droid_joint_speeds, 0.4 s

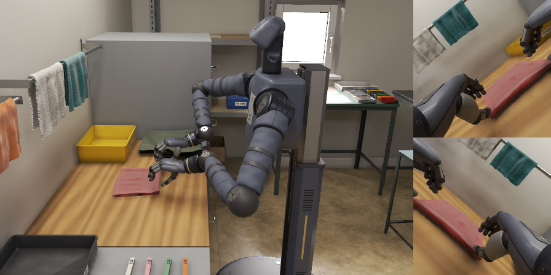R joints 75 44 -123 129 -24 -77 111, 480 -103 58, 55 13 -82, 80 20 57, 32, tips 15 24 125, 21 71 125, 4 70 125, -12 71 122, -27 73 109. L joints 28 44 -70 129 -27 -65 77, 477 92 59, 56 -12 -82, -80 17 -57, 31, tips 15 -24 125, 21 -70 125, 4 -70 125, -12 -71 122, -28 -73 109. Torso joints 670. Base. Camera 330 1514 731, -2 -94 -33, -100 2 1

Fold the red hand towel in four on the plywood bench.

[0.41, 0.15, -0.02, -0.05, 0.38, 0.86, -0.26, 0.61, -0.001, -0.003, 0.000, 0.000, 0.005, 0.000, 0.000, 0.005, 0.000, 0.000, 0.004, 0.000, 0.000, 0.004, 0.000, 0.14, 0.26, 0.16, 0.19, 0.37, 0.06, -0.08, 0.63, 0.000, 0.004, 0.000, 0.000, -0.005, 0.000, 0.000, -0.005, 0.000, 0.000, -0.002, 0.000, 0.000, 0.000, 0.000, 0.000, 0.000, 0.000, 0.000]
